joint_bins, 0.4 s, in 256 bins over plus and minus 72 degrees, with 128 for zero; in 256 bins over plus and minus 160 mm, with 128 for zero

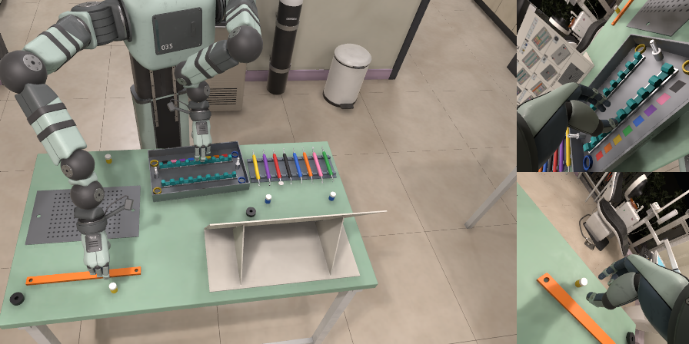R joints 109 44 33 82 27 11 -35, 600 -386 86, 0 0 -100, 96 -28 0, 18, tips 13 19 105, 13 62 105, 5 37 62, -8 34 55. L joints 102 -19 52 126 73 43 44, 319 -24 55, -2 -1 -100, -97 25 1, 23, tips 12 -22 105, 20 -57 105, 5 -57 105, -8 -35 52. Torso joints 835. Base. Camera 1139 -371 1048, -52 38 -77, 47 87 11

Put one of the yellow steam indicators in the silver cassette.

115 119 131 111 127 125 134 48 128 128 128 128 127 128 128 128 128 128 128 128 144 158 121 152 113 136 108 74 128 128 128 128 128 128 128 128 128 128 128 129 127 128 128 128
